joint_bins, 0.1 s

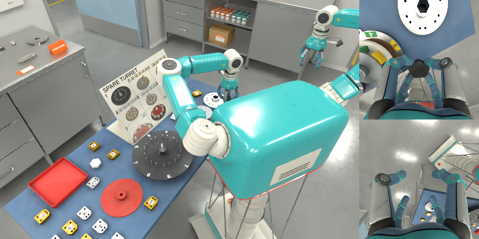R joints 26 138 -12 122 -42 81 111, 278 -411 269, 0 0 -100, 0 100 0, 71, tips 0 -42 123, 42 0 123, 0 42 123, -42 0 123. L joints 100 22 -75 99 -82 87 50, 355 -34 124, 1 0 -100, 69 -73 1, 32, tips 0 23 123, 23 0 122, 0 -23 122, -23 0 122. Torso joints 410. Base. Camera -421 544 908, 66 -28 -70, -40 -91 -2

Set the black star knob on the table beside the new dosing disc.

128 128 128 128 128 128 128 143 128 128 128 128 128 128 128 128 128 128 128 128 121 125 122 127 121 122 126 35 128 128 128 128 128 128 128 128 128 128 128 128 128 128 128 128
